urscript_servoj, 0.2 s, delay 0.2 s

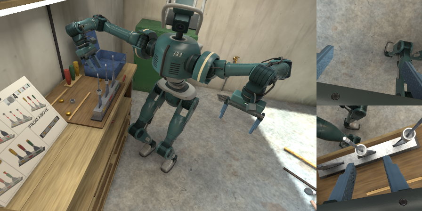R joints 123 69 -113 103 -48 91 -80, 383 -275 1004, -20 45 -87, 92 40 0, 44. L joints 26 113 -11 108 115 -99 12, 310 471 1043, 0 0 -100, 0 -100 0, 110. Torso joints 311. Base. Camera 937 474 1481, -68 -40 -61, -59 80 13
servoj([2.1457, 1.2024, -1.9645, 1.7917, -0.8326, 1.5870, -1.3930]) # right
rq_move(152) # right
servoj([0.4495, 1.9645, -0.1925, 1.8821, 1.9997, -1.7193, 0.2166]) # left
rq_move(0) # left
set_torso([0.311])
set_base([0.000, 0.000, 0.0000])

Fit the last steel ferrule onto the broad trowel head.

servoj([2.0273, 1.1778, -2.0839, 1.5823, -0.8789, 1.4346, -1.5015]) # right
servoj([0.4487, 1.9645, -0.1913, 1.8817, 1.9998, -1.7198, 0.2167]) # left
set_base([0.000, 0.000, -0.0002])
